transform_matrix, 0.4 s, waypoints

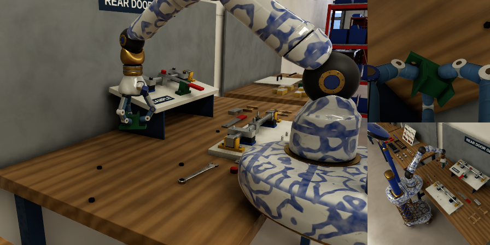R 614 -4 110, 2 1 -100, 86 52 2, 30, tips 0 -23 131, 21 11 132, -20 10 132. Base. Camera -27 742 376, 50 -82 -26, -85 -52 0
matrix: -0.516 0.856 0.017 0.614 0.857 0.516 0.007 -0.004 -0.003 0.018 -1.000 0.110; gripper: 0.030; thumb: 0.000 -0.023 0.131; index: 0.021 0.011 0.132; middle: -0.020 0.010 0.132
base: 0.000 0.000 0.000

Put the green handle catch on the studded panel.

matrix: -0.684 0.729 0.008 0.543 0.729 0.684 0.004 -0.083 -0.003 0.009 -1.000 0.111; gripper: 0.015; thumb: 0.000 -0.019 0.130; index: 0.011 0.008 0.127; middle: -0.010 0.007 0.126
